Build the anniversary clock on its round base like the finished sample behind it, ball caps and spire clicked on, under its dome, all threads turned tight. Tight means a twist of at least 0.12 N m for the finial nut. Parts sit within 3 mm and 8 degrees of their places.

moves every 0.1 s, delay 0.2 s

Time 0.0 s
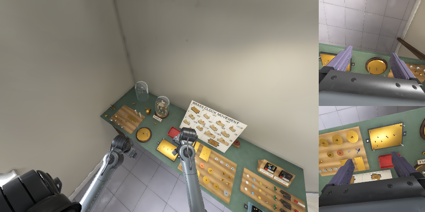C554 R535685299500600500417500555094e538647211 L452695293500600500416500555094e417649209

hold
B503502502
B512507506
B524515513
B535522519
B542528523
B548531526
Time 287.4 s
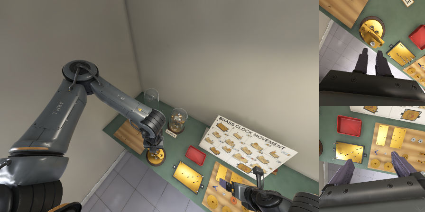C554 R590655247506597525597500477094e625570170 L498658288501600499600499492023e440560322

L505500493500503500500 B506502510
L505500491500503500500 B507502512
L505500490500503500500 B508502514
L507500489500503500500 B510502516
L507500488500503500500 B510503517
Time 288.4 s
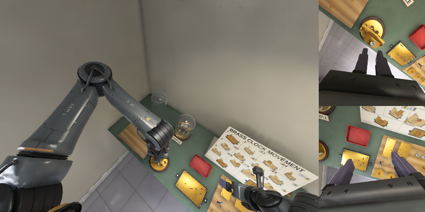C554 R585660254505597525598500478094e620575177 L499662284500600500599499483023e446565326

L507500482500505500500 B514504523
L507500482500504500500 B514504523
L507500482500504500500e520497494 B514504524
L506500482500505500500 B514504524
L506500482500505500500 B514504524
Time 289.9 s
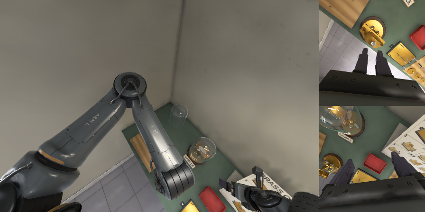C555 R580663249506597525597500477094e614577172 L503665252500600500590500457023e472570312

L502500490 B508502513
L501500491500502500500 B507502511
L502500492 B506501509
L501500494500502500500 B504501507
L500500495 B503501506
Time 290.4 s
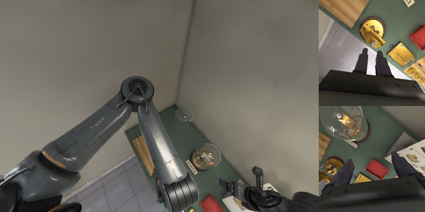C554 R585661252506597525597500478094e620576175 L510663247500600500589500454023e482569310

L500500497
L500500499 B501500502
hold
hold
hold
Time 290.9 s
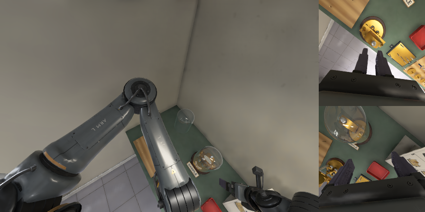C554 R585661251506597525597500477094e620576174 L510663245500600500588500452023e485569308

R496495513501495501500 L502498512500510498540e492482504
R493490527502489501500 L505496527500520496540e479474512
R489493544503487502500 L507495544501525495540e465480520
R486502552504486502500 L508497553501528495540e454491525
R484507557504485502500 L509498560502528495540e449499526
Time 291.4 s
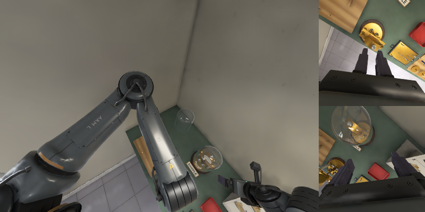C554 R584659257503596527599501485094e620575178 L511663250503600500580497439023e481563311

R484509557504486502500 L510500561502527495540e451500521
R485511557505487501500 L509502560503527495530e458497514
R485514555505487501500 L509502559503526495500
R485515555505487501500 L510501560503525495500
R485516555505488501500 L510502560504525495500
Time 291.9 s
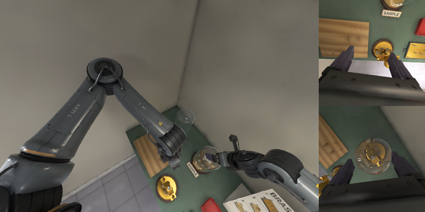C554 R576662287492594533599505512094e615578201 L516662281512599499539494408093e456560322

R485518554505488500500 L510503560505525495500
R485521553506488500500 L510504559505525495500e490498501
R485524552506488500500 L510505559505525495500
R486527550506489500500 L511506559506524495500
R486529545506490500500 L511507559506524495500
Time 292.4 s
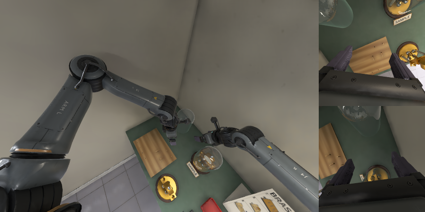C554 R567671317482591538593504536094e603585223 L522664314520598498493500400094e443560325

R488532536505491500500 L512508559507525495500
R491527524503494500500 L512509558508525495500e512516500
R495520512502498500500 L512512557508525495500e517522499
R499511504 L513516556508526495500
L515520553509526494500
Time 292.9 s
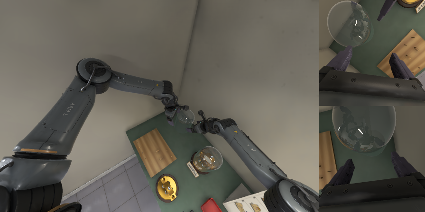C554 R560687339474587542585501552094e583595241 L528668347528596498450513415094e446564325

L516527541509523495500
L515534527508519496500
L515535511504511497500
R500500500 L513531502502504499500
L511525499
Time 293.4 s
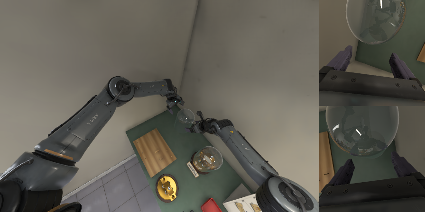C554 R560689340474587543585500552094e581597241 L535680372536593498420529447094e463580321

L508519499
L504511499
hold
hold
hold
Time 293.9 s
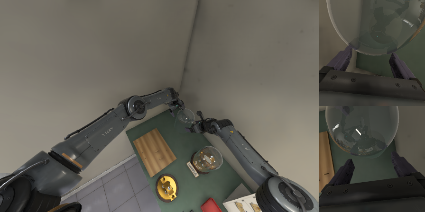C554 R560689340474587543585500552094e581597242 L540692372536593498419531451094e472595313

L500500500
hold
L500500499
R497500503 L502500496
R495500506 L503500493
R494500507 L504500491
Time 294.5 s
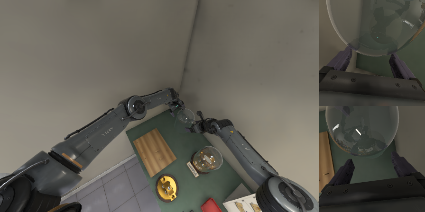C554 R560689340474587543585500552094e581597242 L540692372537593498419531451094e472594314

R495500506 L504499492
R496500505 L503499493
R497500505 L503500495
hold
R498499503 L504499494
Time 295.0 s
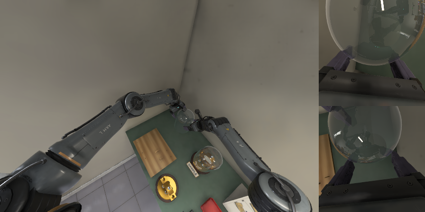C554 R557689343474587542585500552094e577597244 L542692369536593499419531450094e471591315

R498493503 L503494494498501499500
R497486504 L503487494
R498477505 L504478496
R498472504 L504474495
R498471504 L504472495
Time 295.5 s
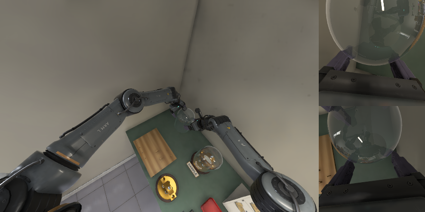C554 R557686343474587542585500552094e578596244 L541688369536593499419531450094e470588317

R497472504 L503472495
R497473504 L503474495
R498477504 L504478495
R498486504 L504487495
hold
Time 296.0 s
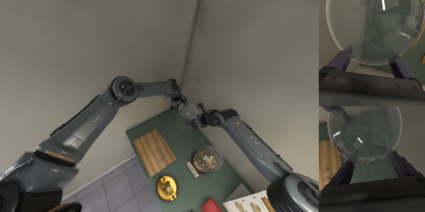C554 R557672342474587542585500552094e583588243 L542674369536593500419531450094e465576320

R497498504
hold
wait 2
B499500501
B497499502
B495498502
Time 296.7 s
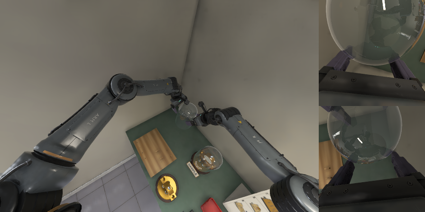C554 R557670343474587542585500552094e584586243 L542672369536593499419531450094e465574320

B494498503
B493498504
B492498505
B491498505
B491498505
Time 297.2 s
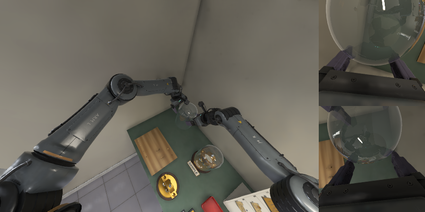C554 R559668342474587542585500552094e585584242 L543670368536593499419531450094e466572320

B491497505
B490497505
B490497505
B491498505
B492498505
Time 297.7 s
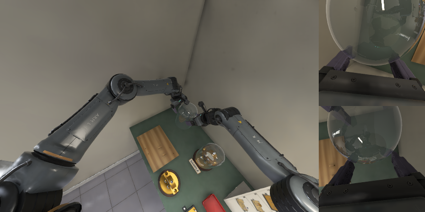C555 R558668339474587541585500553094e585584240 L542670365536593500420531449094e466572317

B492498504
B493498503
B495498503
B496499502
hold
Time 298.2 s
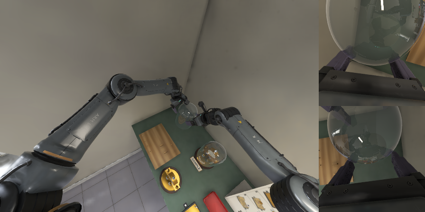C554 R555669340474587541585500553094e582585241 L539672366536593500420531449094e463574318

B499500501
hold
B498499501
B496499502
B494498503
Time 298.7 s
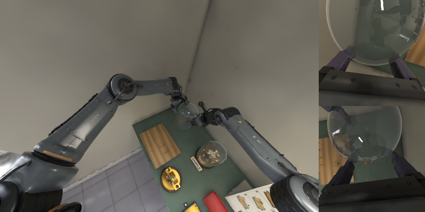C554 R562666338474587542585500552094e588582238 L547668364536593499419531450094e470571316

B493498503
B493498504
B492498505
B491497505
B490497505
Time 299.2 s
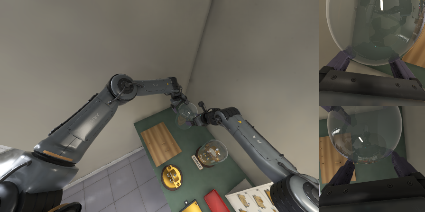C554 R558664340474587542585500553094e585580241 L542666367536593499419531449094e466568318

B490497505
B490497505
B491498505
B492498505
B492498505
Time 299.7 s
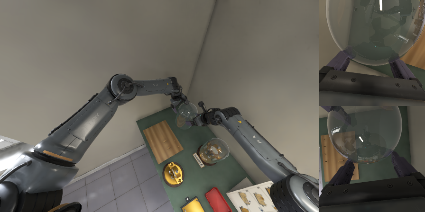C554 R557666342474587542585500552094e583582242 L541668368536593499419531450094e465570320

B493498504
B494498503
B495499502
B497499502
hold
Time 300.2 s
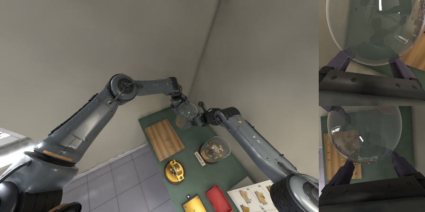C554 R559667341474587542585500552094e585583241 L543669367536593499419531450094e466571319

hold
B498500501
B496499502
B495499502
B494498503
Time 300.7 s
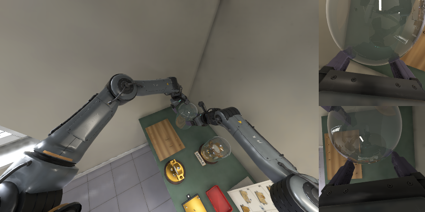C554 R559667341474587542585500552094e585583241 L543669367536593499419531450094e466571319

B493498504
B492498505
B491497505
B490497505
B490497505
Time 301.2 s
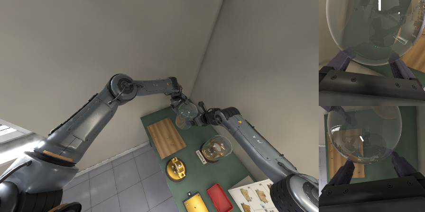C554 R556669336474587541585500553094e583585237 L540671362536593500420531449094e464574314

B491497505
B491498505
B491498505
B492498505
B493498504
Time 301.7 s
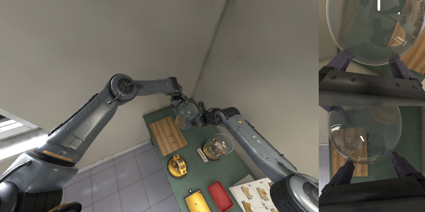C554 R561668340475587542586500552094e587584240 L545670366536593499419531450094e469572319

B494498503
B495498502
B496499502
hold
hold
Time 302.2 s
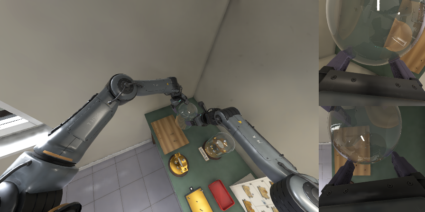C554 R556667342474587541585500553094e584583243 L540670368536593500420531449094e464572319

B498499501
B496499502
B493498504
B492498505
B491497505
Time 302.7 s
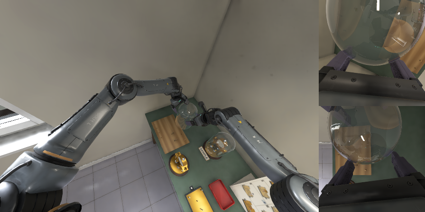C554 R561670340474587541585500553094e588586240 L545672366536593500420531449094e469574317

B491497504
B492498504
B493498504
B494499503
hold
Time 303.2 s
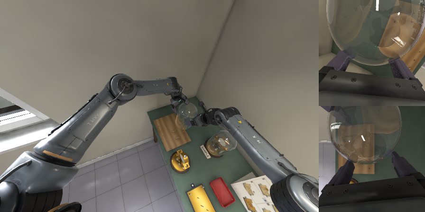C554 R558666343474587542585500552094e585582243 L543668369536593499419531450094e466571321

hold
hold
hold
hold
hold
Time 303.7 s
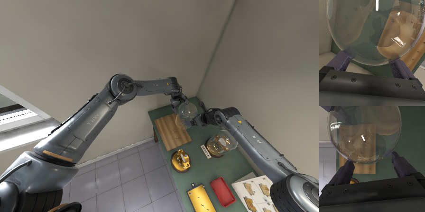C555 R558667339474587542585500552094e584583239 L542669365536593499419531450094e465572317

R498487503 L503488494499501499500
R497474502501499500500 L503475492499500499500
R498462498501498500500 L502463488499499499500
R496456490501497501500 L500457480498498499500
R495455481502496501500 L499457470498498499500
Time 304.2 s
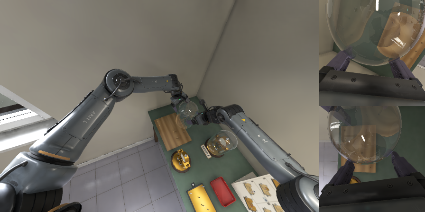C555 R558660338474587541585500553094e586580238 L542663364536593500420531449094e463567317

R495459473501495501500 L497459462498497499500
R493464466501494501500 L496464455498496499500
R493469462501494501500 L495469450498496499500
R492474459501494501500 L494475447498496499500
R492479457501494501500 L494479445498496499500
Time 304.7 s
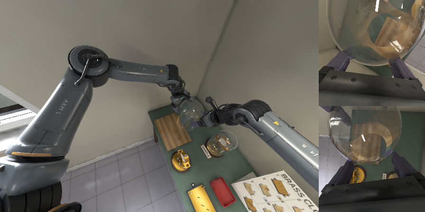C555 R557639323471587539580499560094e598568227 L538642347536593503425531442094e450550319

R491483455501493501500 L494483443498496499500
R491486454500493501500 L494486442498496498500
R491489454500493502500 L493489442498496498500
R491492454501493502500 L494492442499496499500e500488495
R491496455501493501500 L494495443499495499500e506488495
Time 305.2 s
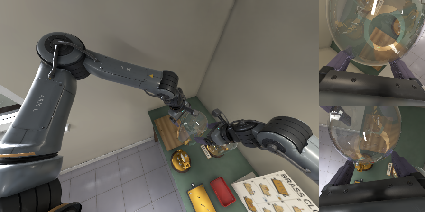C555 R554630297468588535573499569094e610564210 L533633320536593507432531433094e439541317

R491499458500492501500 L494499446498495499500e510492496
R492503467501493502500 L496503456498496499500
R494505477501494502500 L499505467499497498500
R495503489 L501503481
L503500491
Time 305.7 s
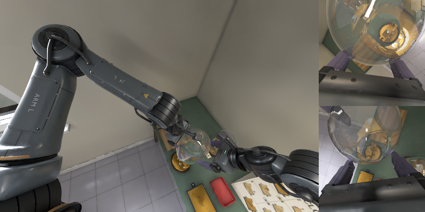C555 R551630275463588531564500576094e617564193 L528633294535593511440531426094e442536315

L504499496499502499500
hold
R496499503
hold
R496501503 L504501496
R496511503 L504510496
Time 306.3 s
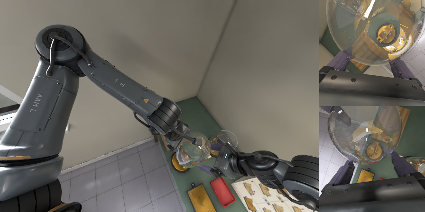C555 R551631273463588530563500578094e618565190 L528634292534593511442530425094e444537315

R496522502501499502500 L504521496500502499500
R496529502e500514502 L504528496500502500500
R495531502502499502500e500515501 L503530496e508511503
R495533503502499502500e500517501 L503532496e512519504
R496534503 L504533496
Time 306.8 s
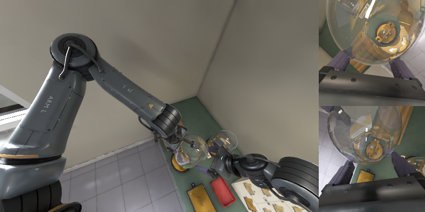C555 R551641273462587530563501578094e618569190 L528643292533594511441530425094e448541316

R497535503501499502500 L505535496
R496536502 L504536496
R495536502 L503536496500501499500
R496535503 L504536496
R496535503 L504536496
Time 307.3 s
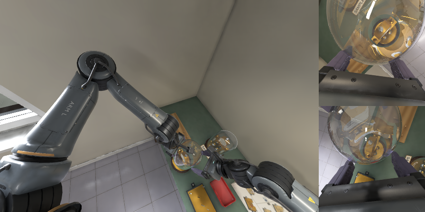C555 R551661272461587531563501578094e617579191 L527663292533594511441530425094e453553319

R496534503 L504535496
R496529503 L504529496e499532502
R496521503 L504522497
R496514503 L504515497
R496510503e497504505 L504511497
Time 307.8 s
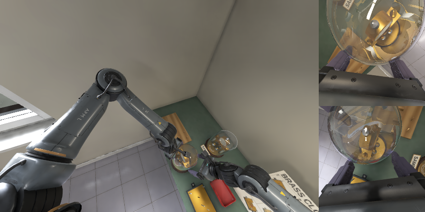C555 R551678272461587530563501578094e615589193 L527679292533594512441530425094e456569320

R496509503 L504510496
R496508503 L504509497
R496505503 L504505496
hold
L504500496
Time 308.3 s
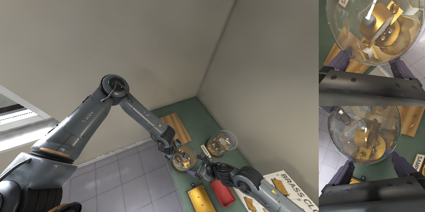C555 R551685272461587531563501578094e614592194 L527687292533594512441530425094e457575319

hold
L503500497499502499500
R499500500 L501500499e493505502
R503499497 L497499502e487505504
R507494494 L492493505e481502505
R511487492 L490486508e478496506
R512477491 L489478509e479487506
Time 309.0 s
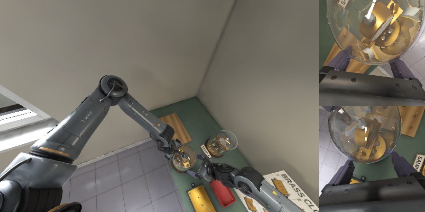C555 R551685272460586531563501578094e615592193 L527687292534594511440530426094e454576320

R512469491 L489471510e481478504
R512467491 L488467510
R511468491 L488467509
R509472492 L490472508
R507478495 L493479506
